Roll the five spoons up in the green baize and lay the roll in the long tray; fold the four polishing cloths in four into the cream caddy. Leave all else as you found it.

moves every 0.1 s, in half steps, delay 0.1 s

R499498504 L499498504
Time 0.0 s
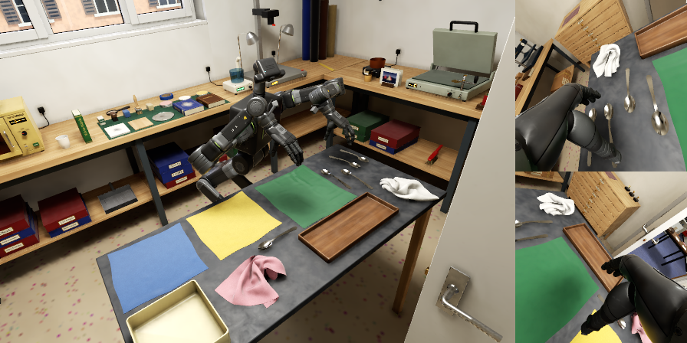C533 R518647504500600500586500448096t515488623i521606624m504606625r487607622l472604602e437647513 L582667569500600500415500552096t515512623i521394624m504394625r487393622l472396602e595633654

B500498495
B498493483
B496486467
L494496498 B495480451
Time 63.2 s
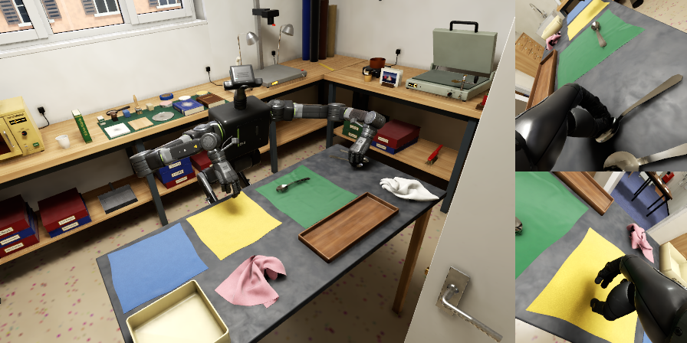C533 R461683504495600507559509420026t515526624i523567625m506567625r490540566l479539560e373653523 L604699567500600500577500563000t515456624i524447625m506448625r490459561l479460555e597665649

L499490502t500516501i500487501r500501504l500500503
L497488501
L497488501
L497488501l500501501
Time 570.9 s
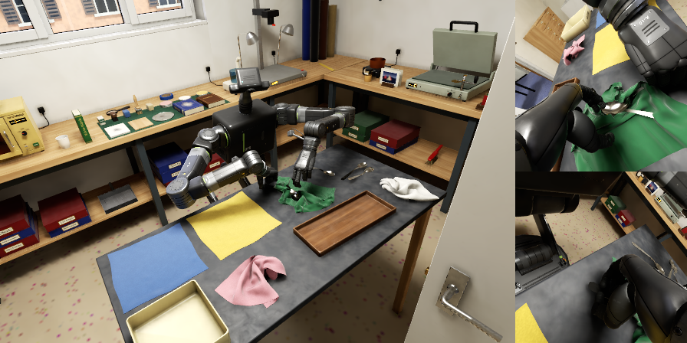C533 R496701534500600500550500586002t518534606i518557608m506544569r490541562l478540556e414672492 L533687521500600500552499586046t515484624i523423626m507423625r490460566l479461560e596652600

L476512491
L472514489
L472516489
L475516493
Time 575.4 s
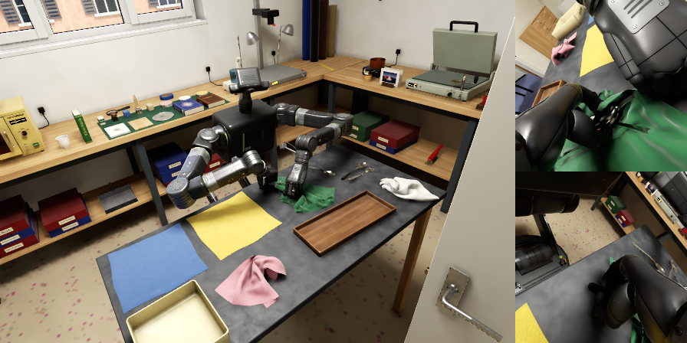C533 R495701534500600500550499586002t517533607i519556607m506544569r490541562l478540556e414672492 L525700517500600500552500586025t515476625i524436626m506434625r490460566l479461560e592658593

Lt500499499i500507499m500504500
Li500508499m500505500
Lt500499499i499504499m500505500
Lm500505500
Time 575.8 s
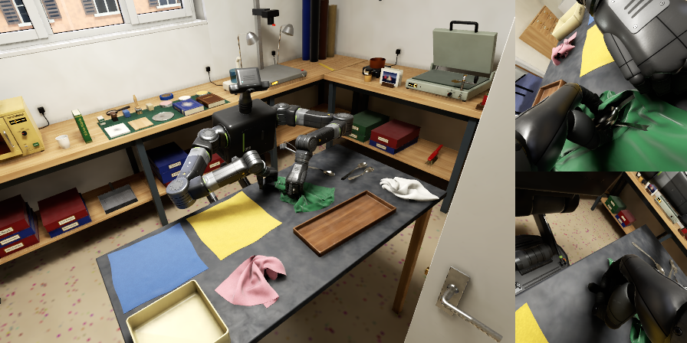C533 R495701534500600500550499586002t517533607i519556607m506544569r490541562l478540556e414672492 L525700517500600500552500586023t515477624i525441626m506438625r490460566l479461560e592658593

Lt500498500m500504500
Ri501497498 Li500501499m500505500
Lm500504500
Lm500504501
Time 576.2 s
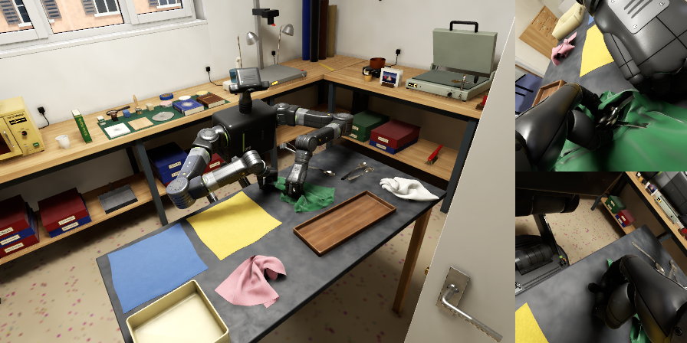C533 R495701534500600500550500586002t517533607i519556607m506544570r490541562l478540556e414672492 L525700517500600500552500586021t515478625i524441626m506443625r490460566l479461560e592658593

Lm500504501
Lm500504501
Lm500505500
Lm500506500
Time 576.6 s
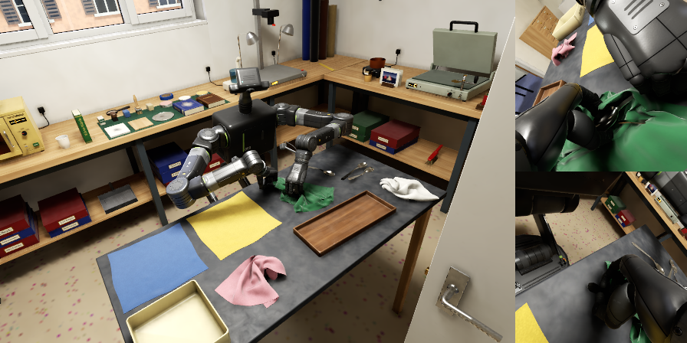C533 R495701534501600500550499586002t517533607i519556607m506544570r490541562l478540556e414672492 L525700517500600500552500586020t515479625i524441625m506447626r490460566l479461560e592658593

Lm500506499
Rt500503498i500497499 Lt500490498i499503499m500503498
Lt501482496i499506498m499505496r500500497l500500498
Lt501475494i498510497m499507495
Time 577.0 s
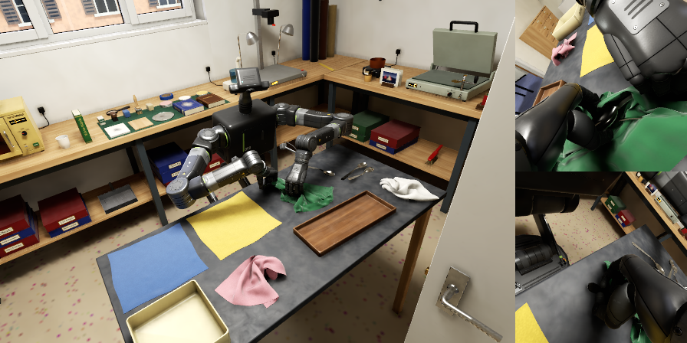C533 R495701534500600500550499586002t517533607i519557607m506544570r490541562l478540556e414672492 L525700517500600500552500586013t516475624i523443625m506451624r490460566l479461559e592658593

Lt501479495r500500497l501500497
Rt501505497i501495498 Lt500490497i499503499m500504498r500500497l501500497
Lt500490497i500504499m499506498r500500497
Lt501488497r500500497l500500498
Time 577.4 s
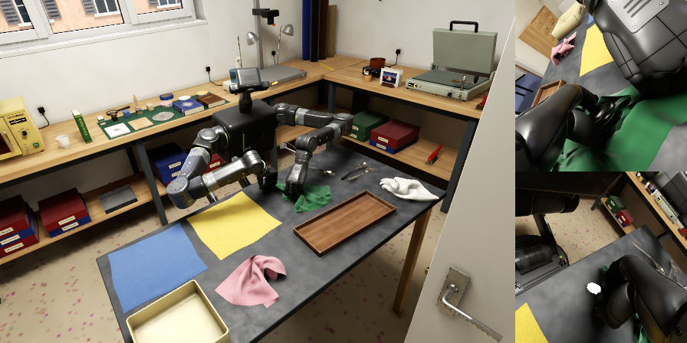C533 R496701534501600500550499586002t517533607i519557608m506544570r490541562l478540556e414672492 L525700517500600500552499586003t516467623i522447624m506452623r490460562l479461556e592658593

Lt501487496i499505498m499507497r500500497l500500498
Rt501506496i501494497m500500499r500500499 Lt501485496i499507498m499508497l500500498
Lt501484495m499509496r500499498l500499498
Rt501508496i501492497l500500499 Lt501483495i499507498r500499498l500499498
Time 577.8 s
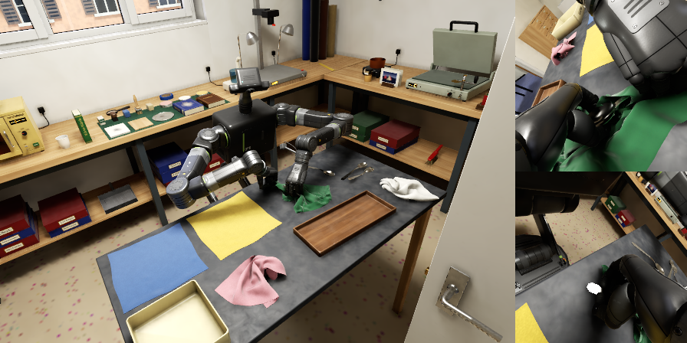C533 R496701534501600500550499586002t517533607i519557608m506544569r490541562l478540556e414672492 L525700517500600500552499586003t516467623i523447624m505452625r490460559l479461554e592658593

Li498508497m501510495
Rt502509495i502491496m500500499r500501499 Lm502509495r500499498l500499499
Rt502511494i502491495m500500498r500501498l501501499 Ll500499499
hold
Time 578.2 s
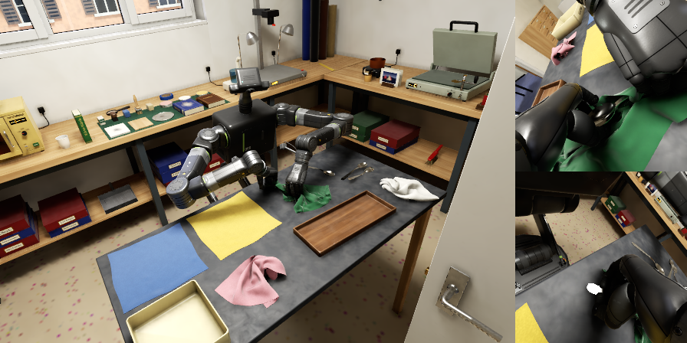C533 R496701534501600500550499586002t517533608i519556608m506544568r490541561l478540555e414672492 L525700517500600501552499586002t516467623i523446624m503454624r490459557l478459552e592658593

R499498502t501512493i501489494l501501499 Lr499499499l500499499
hold
Rt502513492i502488493m500501499r500500499l500500499 Lr499498499
hold
Rt502515491i502487492m500501498r500501498l500500499
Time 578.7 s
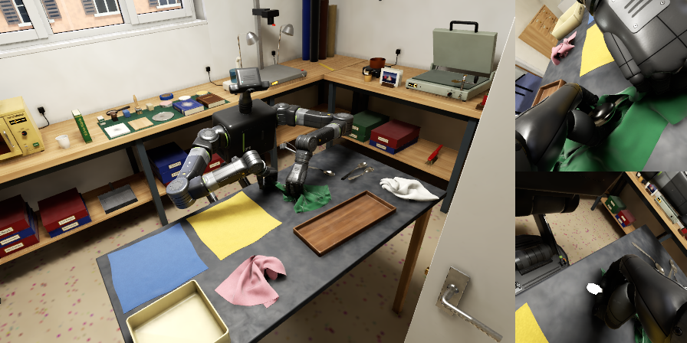C533 R496701534501600500550499586002t518533608i522556608m506544566r490542559l479541554e414672492 L525700517501600501552499586001t517467623i523447624m503454624r490457556l478458551e592658593

hold
Rt501512493i498492495l500500499 Lt500483494
Rt502513494i501491495m500500499 Lm502508496
Rt502513493i501490494r500500499l500501499
